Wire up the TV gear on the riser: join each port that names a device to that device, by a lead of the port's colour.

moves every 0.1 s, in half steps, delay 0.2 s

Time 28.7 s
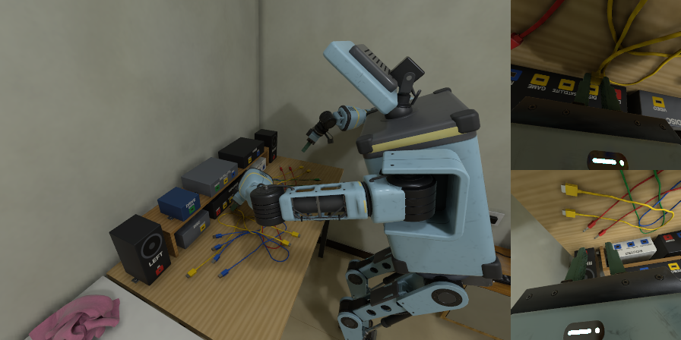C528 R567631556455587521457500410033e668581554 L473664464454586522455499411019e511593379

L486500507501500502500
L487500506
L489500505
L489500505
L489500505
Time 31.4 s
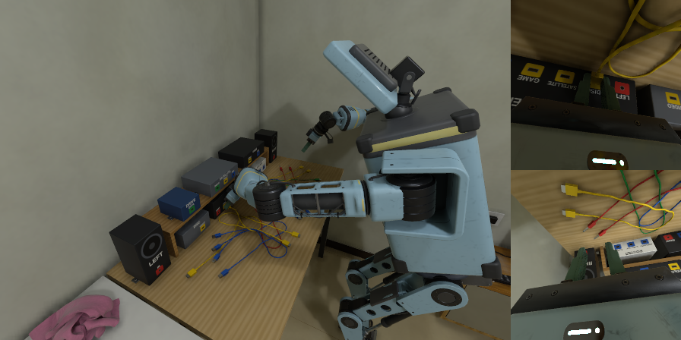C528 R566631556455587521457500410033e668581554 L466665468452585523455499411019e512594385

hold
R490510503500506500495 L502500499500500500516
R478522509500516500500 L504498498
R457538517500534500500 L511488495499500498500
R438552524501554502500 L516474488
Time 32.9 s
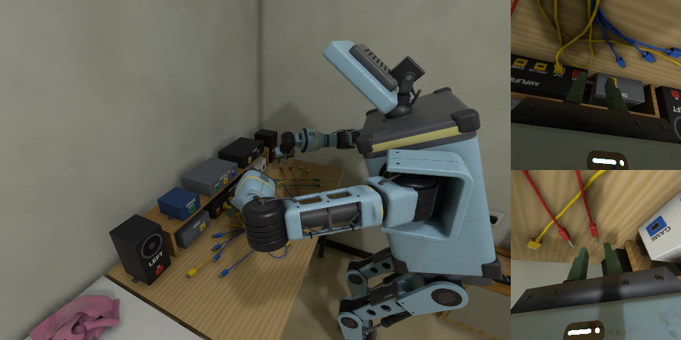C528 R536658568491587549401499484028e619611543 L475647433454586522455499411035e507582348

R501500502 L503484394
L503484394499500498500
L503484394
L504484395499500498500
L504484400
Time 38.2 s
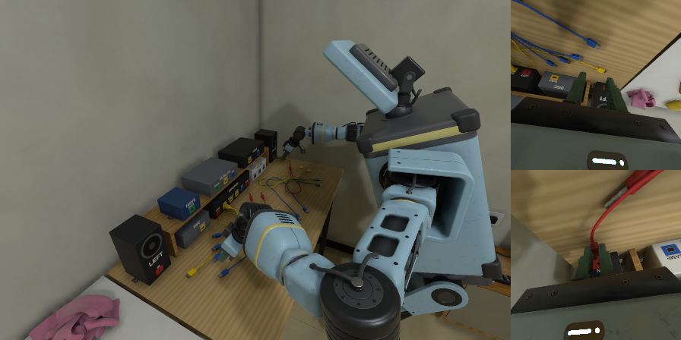C528 R539663592457588520456499410012e632604550 L477638374456587521455499411035e538574295

hold
hold
R501500502
R499500507
R498500510
R497500508
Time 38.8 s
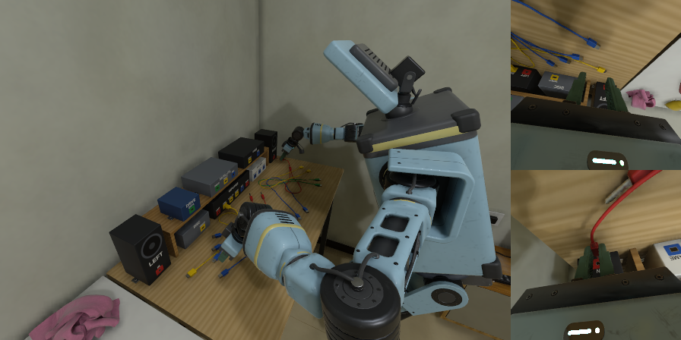C528 R538664593458588520456499410012e630604549 L477638374456587521455499411035e538574295

R497500508
R496498506
R493498504500502500500
R491500504
R491500504
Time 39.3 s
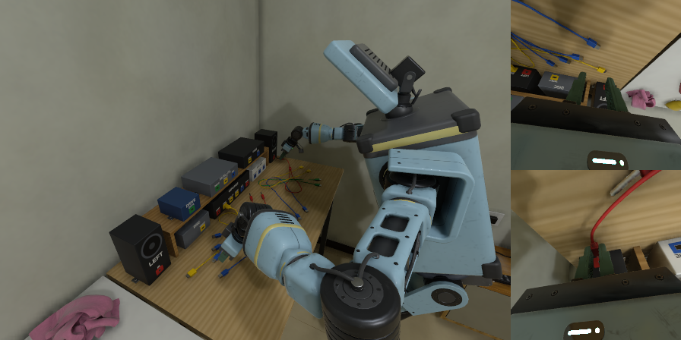C528 R537664595457588520456499410012e629604549 L477638374456587521455499411035e538574295

R491500504
R491500504
R487502506
R487502506
R489502505500500500500
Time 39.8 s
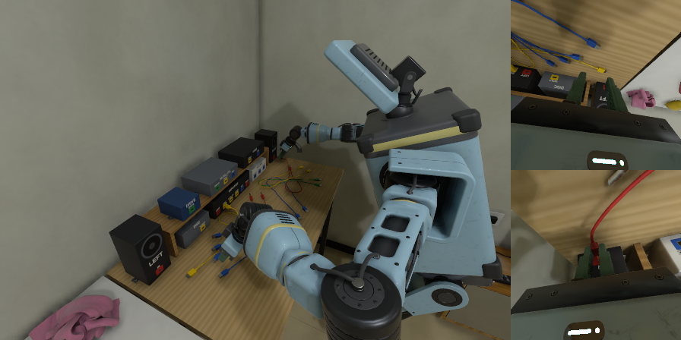C528 R535663596458588520455499411012e625604548 L478638374456587521455499411035e538574295

R489502505
R487502506
R486502507
R484502508
R484500508
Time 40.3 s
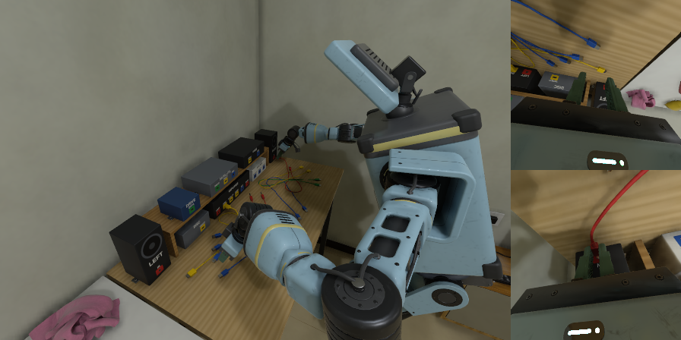C528 R532664597458588520455499411012e621604547 L478638374456587521455499411035e538574295

R482500509
R479500511
R473500513
R473500513
R477500512
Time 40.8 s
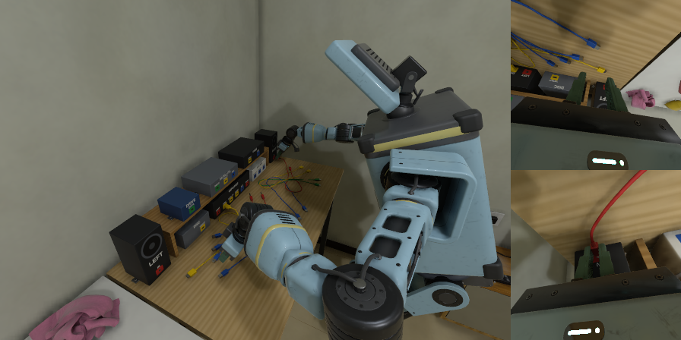C528 R531664598459589520455499410012e618603546 L478637373456587522455499411035e538574295

R480500510
R482500509
hold
hold
R487500506
R493500504
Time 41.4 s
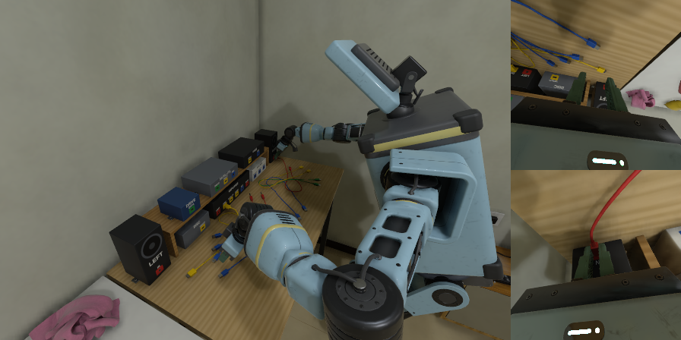C528 R529664599459589520456499410012e613602544 L478637373456587522455499411035e538574295

R498500501
R502500499
R503500496
hold
hold
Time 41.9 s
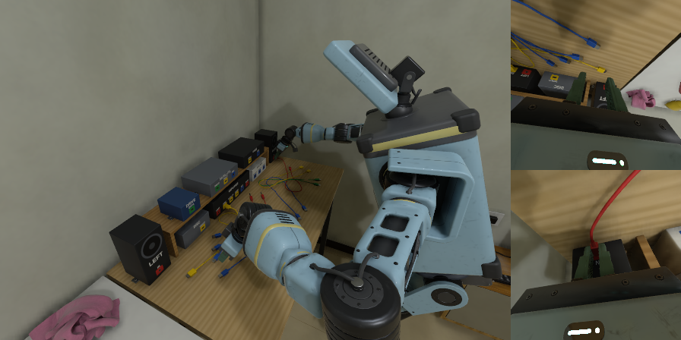C528 R529664599458588520455499411012e616603545 L477638374456587521455499411035e538574295

R500498500500500500500
hold
R502498499
hold
R500500500
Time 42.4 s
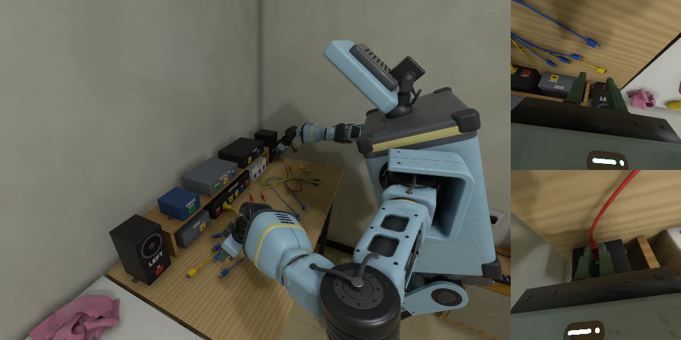C528 R529664599457588521455499411012e616603545 L477638374456587521455499411035e538574295

hold
hold
hold
R500500500500500500516 L498500501500498500500
L487506504500490500500
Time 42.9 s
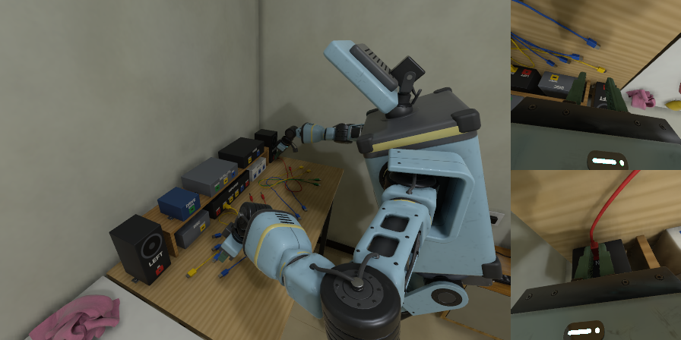C528 R529664599457588521455499411012e616603545 L477638374456587521455499411035e538574295

R502498499 L472512507500480500500
R509490496 L453518510500462500500
R518478491 L440524514500442500500
R533460481 L436526514498430501500
R546446466 L437526513498424501500
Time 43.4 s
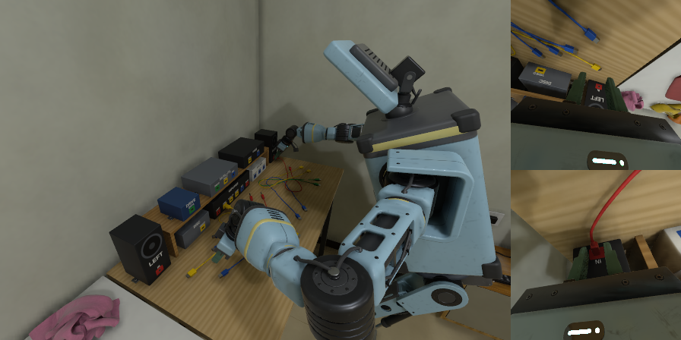C528 R530662598457588521455500411028e618603546 L470641375452587511476499403035e532576300

R556442450 L442524513500424500500e440516590
R558450437498498501500 L444528512500424500500e447516596
R559460426499498503500 L444532512499426503500e454524601
R558466420 L448540512499430503500e463530601
R557470418501500502500 L460546509500444500500e477530588
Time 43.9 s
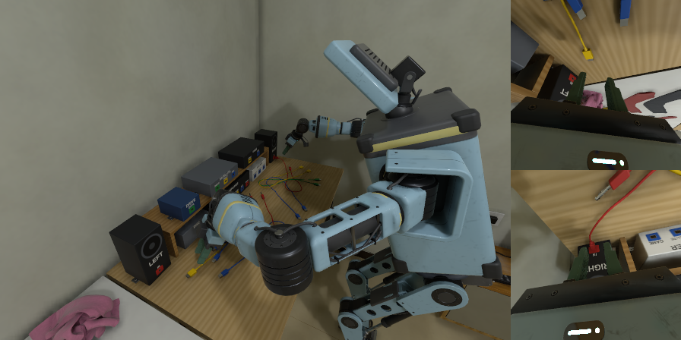C528 R544649586457588521455499410028e639599552 L453648379456587477545499411035e515581324

R557470418 L471546505500458500500e487528569
R555472421499498503500 L486538503501478502500
R550478426 L496526500
R543478438 L499510498
R533484450 L500504500500500500500
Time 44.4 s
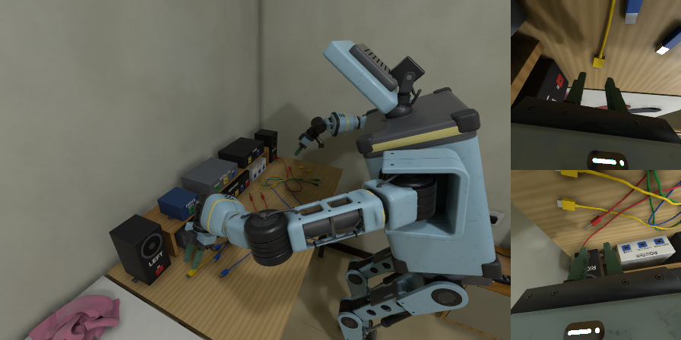C528 R559641564455586521456499410028e660590554 L445659381468586461576499435035e509589345

R522490467
R514496479500500500500
R507498492
hold
hold
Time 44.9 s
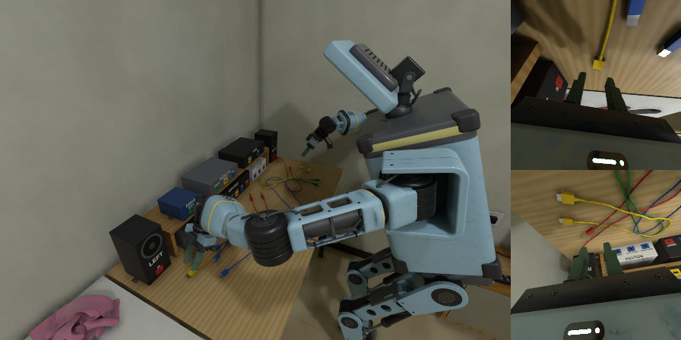C528 R567637554454586521456499410028e668583553 L445660381468586461576499435035e509589345

L500510500
L502520499
L503528501
L503530501500498500500
L500526500
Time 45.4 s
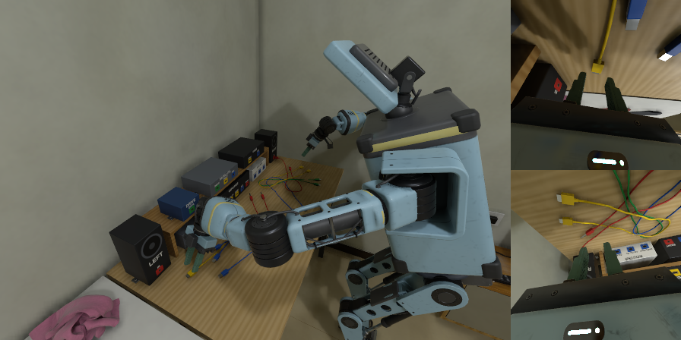C528 R567637554454586521456499410028e668583553 L445663381467586461576499435035e509590345

L500520500
L500514500
hold
L500502500
L500500500500500500465
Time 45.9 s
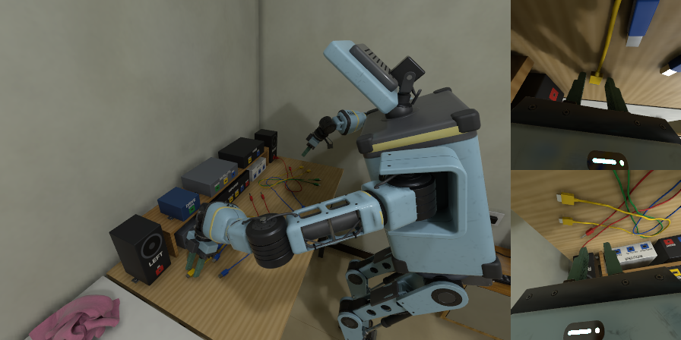C528 R566637554454586521456499410028e668583553 L446669381468586461576499435035e510594347

hold
hold
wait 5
L502500499
hold
hold
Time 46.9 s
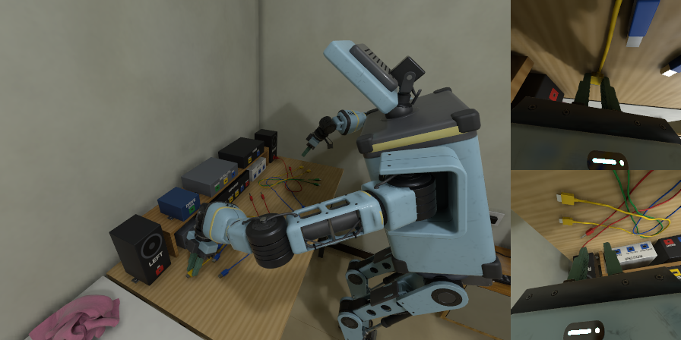C528 R566637554454586521456499410028e668583553 L446669381468586461576499435019e510594347

hold
L500486500
L503470505500504500500
L513454527500520500500e496472482
L528448547499538498500e497466477
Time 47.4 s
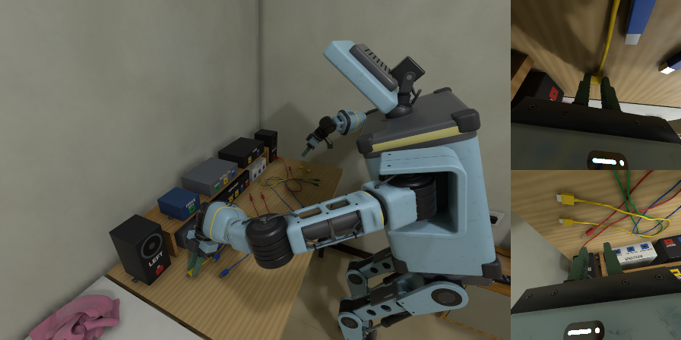C528 R566637554454586521456499410028e668583553 L446667381468586461576499435019e510593347

L534458564499556498500e501474475
L537478573500570500500e504484476
L539494574501576497500e503490479
L536496572501576497500e504492480
L536500572502576499500e504496485
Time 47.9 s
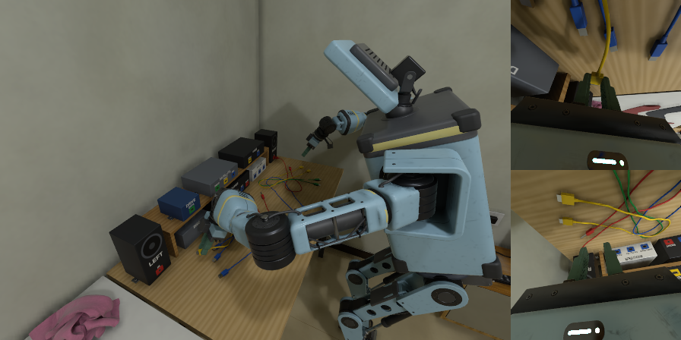C528 R567637554454586521456499410028e668583553 L454657396454586480537498407019e510587341

L535504574500576500500e502494490
L529514577500572500500
L518522581502564499500
L495526565502542499500
L473526545500522500500
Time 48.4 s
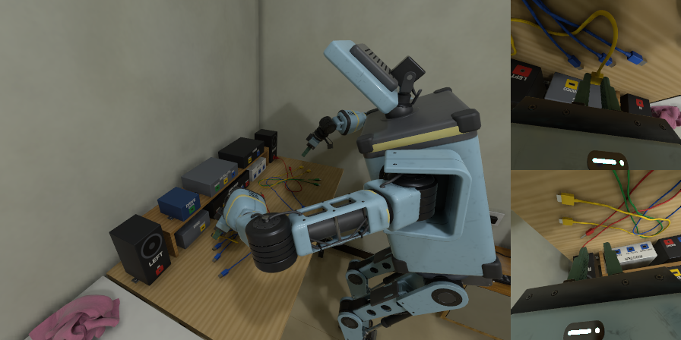C528 R567637554454586521456499410028e668583553 L463659417453587514468498405019e510586339

L470520526
L479512512
L490506503
L497502499
hold
